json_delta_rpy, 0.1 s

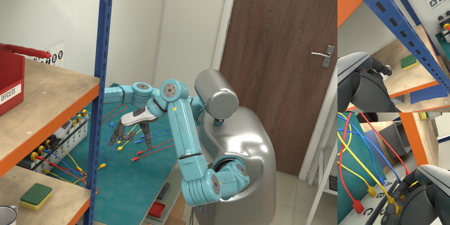R 751 -120 909, 36 -14 -92, 30 95 -3, 1, tips 19 35 107, 19 57 108, 7 46 63. L 474 300 1210, 0 0 -100, -100 0 0, 72, tips 15 12 123, 16 -105 124, 6 -44 74. Base. Camera 565 1471 1938, -14 -88 -46, -99 9 14

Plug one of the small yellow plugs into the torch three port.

{"right": {"position": {"x": -0.5, "y": -0.3, "z": -0.1}, "rotation": {"roll": 0.7, "pitch": -0.1, "yaw": 0.1}, "grip": 0.00}}
